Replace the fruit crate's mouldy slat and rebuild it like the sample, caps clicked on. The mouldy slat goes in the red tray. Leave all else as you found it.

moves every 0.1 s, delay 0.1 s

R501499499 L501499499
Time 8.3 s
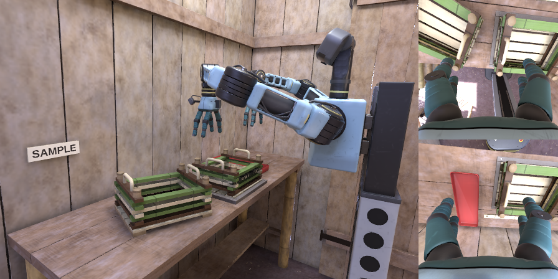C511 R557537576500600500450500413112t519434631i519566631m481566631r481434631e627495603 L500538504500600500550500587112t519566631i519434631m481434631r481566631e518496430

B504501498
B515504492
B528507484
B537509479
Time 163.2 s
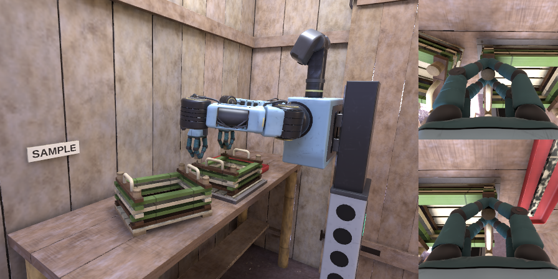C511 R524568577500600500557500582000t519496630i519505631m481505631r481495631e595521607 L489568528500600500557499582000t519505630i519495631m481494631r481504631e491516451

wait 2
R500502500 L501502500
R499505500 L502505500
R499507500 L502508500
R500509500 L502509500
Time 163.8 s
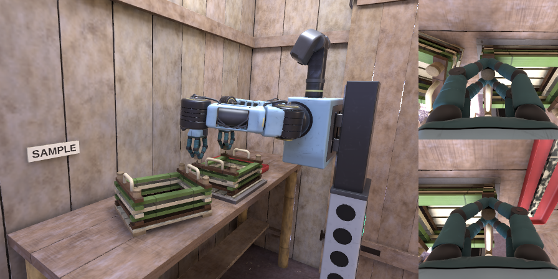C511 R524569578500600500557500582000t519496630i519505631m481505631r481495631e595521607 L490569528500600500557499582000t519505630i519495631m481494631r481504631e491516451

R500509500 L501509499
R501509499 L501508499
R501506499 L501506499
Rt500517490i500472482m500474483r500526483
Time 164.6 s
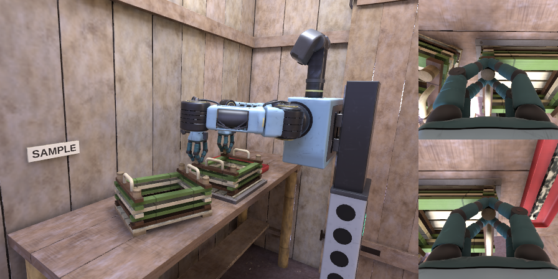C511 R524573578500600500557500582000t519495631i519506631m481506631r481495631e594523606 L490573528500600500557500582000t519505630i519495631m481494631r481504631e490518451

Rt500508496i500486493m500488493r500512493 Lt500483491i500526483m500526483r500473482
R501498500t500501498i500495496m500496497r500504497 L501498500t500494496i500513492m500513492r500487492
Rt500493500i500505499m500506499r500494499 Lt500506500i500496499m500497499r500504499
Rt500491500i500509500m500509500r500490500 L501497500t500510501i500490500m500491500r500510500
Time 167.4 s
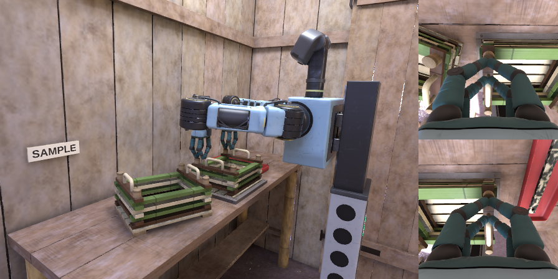C511 R527568575499600500557500582000t519494632i519507632m481506631r481493631e597521608 L493568526500600501557499582000t519504630i519493631m481494631r481505631e490516449

R501514500 L499512499t500488494i500519490m500518490r500481490
Ri500489496 Lt500480488i500532479m500531479r500469478
Lm500530480r500469479
Lt500485492i500526485m500525485r500475484
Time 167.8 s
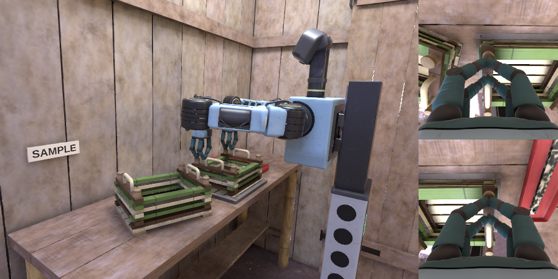C511 R527568575498600501557501582000t519495631i519508631m481506630r481494630e597522608 L493569526499600502557499582000t519503629i519492630m481494630r481504630e490517449

Lt500489495i500520490m500519490r500481489
Lt500493498i500514494m500513494r500487494
R500512501t500507497i500489496 L499509500t500495499i500511496m500509496r500490496
R500504501t500498500i500499499m500503500r500497500 L499502500t500505502i500501499m500500499r500500499
R501494501t500480501i500516501m500519502r500481502 L499492499t500521503i500484501m500482501r500519501
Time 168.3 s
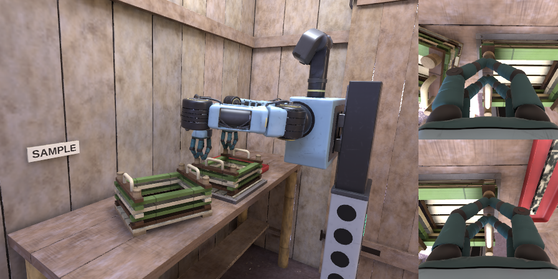C511 R527568575497600501557501582000t519495631i519508631m481506630r481494630e597522608 L493569526499600501557500582000t519502629i519492631m481494631r481505631e490517449

R503479502t500473501i500529501m500530501r500470501 L499477496t500532502i500472500m500470500r500531500
R509464504t500474500i500529500m500528500r500473500 L500464491t500531502i500473500m500472500r500530500
R525459509t500483499i500518499r500483499 L501459475t500519499r500519499
R539464515t500492499m500508499 L499464459t500508499
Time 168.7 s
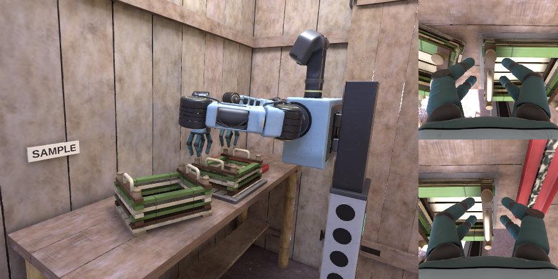C511 R528562577500600500557500582050t519467632i519533632m481533632r481467632e597520608 L492562524500600500557500582050t519533632i519467632m481467632r481533632e491515448

R549474521 L496474446
R552482524 L494482442i500499500
R546488522 L495488449
R536492517 L497492460e509498465
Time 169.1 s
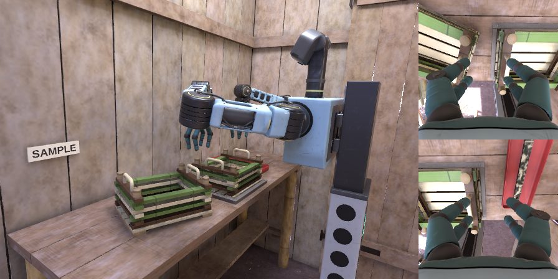C511 R543553583499600500557501582059t519462631i519538631m481538631r481462631e610517612 L491553508500600501557499582060t519538631i519462631m481462631r481538631e492512435

R523496510 L498496476
L499499488
hold
hold
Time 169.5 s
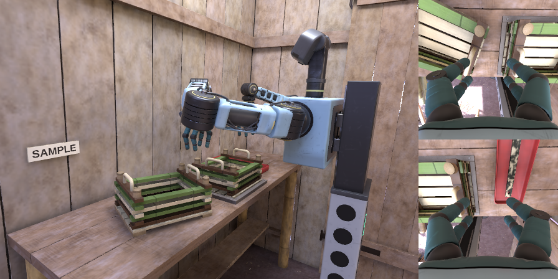C511 R550552587499600500557500582059t519462631i519538631m481538631r481462631e619517613 L491552500500600500557500582060t519538631i519462631m481462631r481538631e494512425

hold
hold
hold
hold
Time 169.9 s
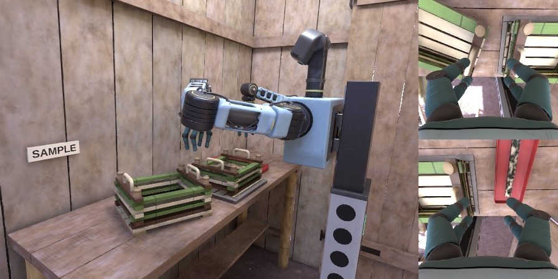C511 R550552587500600500557500582059t519462631i519538631m481538631r481462631e620517613 L491552500500600500557500582060t519538631i519462631m481462631r481538631e494512425

hold
hold
hold
hold
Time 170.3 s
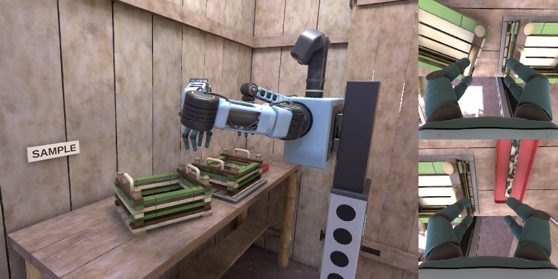C511 R550552587500600500557500582059t519462631i519538631m481538631r481462631e619517613 L490552500500600500557500582060t519538631i519462631m481462631r481538631e494512425

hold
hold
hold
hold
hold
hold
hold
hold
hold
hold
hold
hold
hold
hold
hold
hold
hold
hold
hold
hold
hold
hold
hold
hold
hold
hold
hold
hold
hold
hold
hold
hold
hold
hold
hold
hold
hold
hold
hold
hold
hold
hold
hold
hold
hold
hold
L501499499
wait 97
done
